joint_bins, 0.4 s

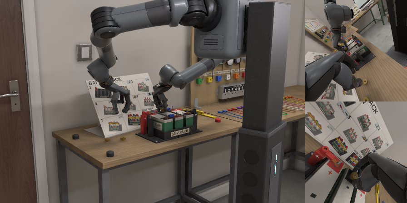R joints 36 40 -82 109 8 -96 98, 454 -123 122, -10 -26 -96, 94 -33 -1, 16, tips 11 30 123, 25 65 125, 6 61 125, -13 57 121. L joints 63 60 -87 96 121 -48 -79, 490 146 156, 0 0 -100, 27 96 0, 25, tips 16 -26 124, 25 -68 124, 6 -67 124, -13 -40 67. Torso joints 837. Base. Camera -563 1270 538, 60 -77 -22, -79 -61 0

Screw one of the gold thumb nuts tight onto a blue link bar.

128 129 129 129 128 127 128 96 130 119 128 129 139 128 128 140 128 127 137 128 128 128 128 128 128 128 128 68 128 128 128 128 128 128 128 128 128 128 128 128 128 128 128 128
